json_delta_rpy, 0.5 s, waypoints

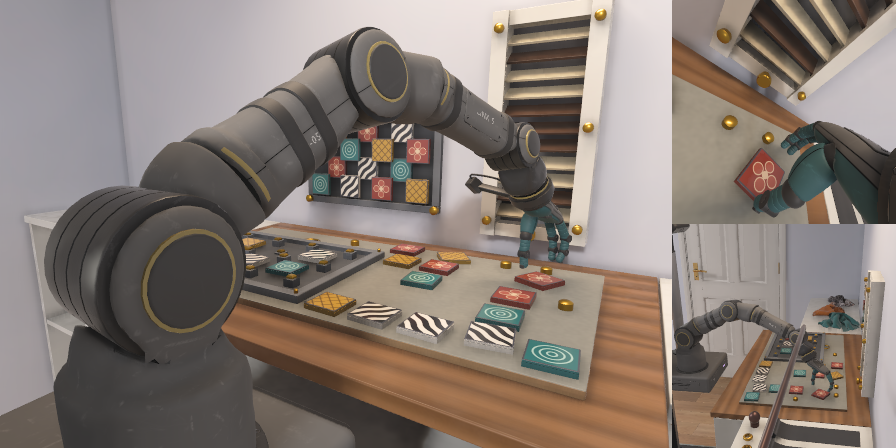R 672 -165 55, 0 0 -100, 88 -48 0, 65, tips 13 0 104, 18 78 105, 3 78 105. Base. Camera -114 -268 270, 82 53 -21, 54 -84 -1

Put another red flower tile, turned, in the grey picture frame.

{"arm": {"position": {"x": 1.3, "y": -1.2, "z": -24.3}, "rotation": {"roll": -0.2, "pitch": -0.5, "yaw": -0.3}, "grip": 0.82, "thumb": {"thumb_x": 0.1, "thumb_y": -0.2, "thumb_z": 0.0}, "index": {"index_x": -0.1, "index_y": 0.0, "index_z": 0.0}, "middle": {"middle_x": 0.1, "middle_y": 0.2, "middle_z": 0.0}}, "base": {"forward": 0.0, "left": -0.1, "turn_left": 0.0}}
